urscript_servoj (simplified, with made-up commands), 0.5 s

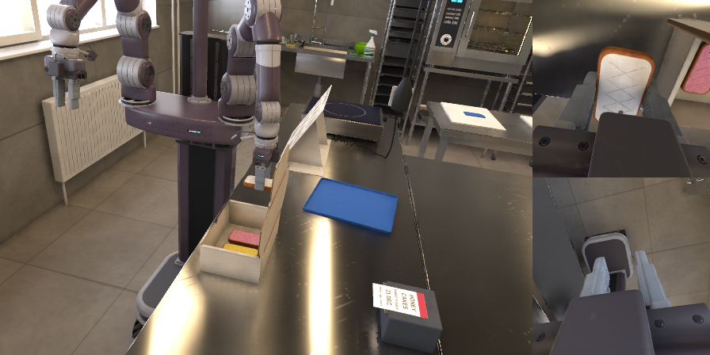R joints 3 -2 13 111 0 51 -2, 399 -204 317, 13 -1 -99, -1 -100 0, 34. L joints 37 10 29 127 -5 14 57, 258 344 121, -2 1 -100, 100 0 -2, 55. Torso joints 779. Base. Camera 1320 574 691, -87 -18 -46, -25 96 9
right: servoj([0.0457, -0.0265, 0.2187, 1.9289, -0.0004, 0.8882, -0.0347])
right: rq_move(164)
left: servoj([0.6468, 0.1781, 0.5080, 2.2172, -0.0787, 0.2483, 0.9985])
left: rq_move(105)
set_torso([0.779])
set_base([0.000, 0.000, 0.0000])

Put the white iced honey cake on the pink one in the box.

right: servoj([0.0466, -0.0266, 0.2185, 1.9289, 0.0011, 0.8890, -0.0366])
left: servoj([0.4281, 0.4680, 0.3746, 1.8020, -0.0081, 0.5077, 1.1711])
left: rq_move(129)
set_base([0.000, 0.000, -0.0004])
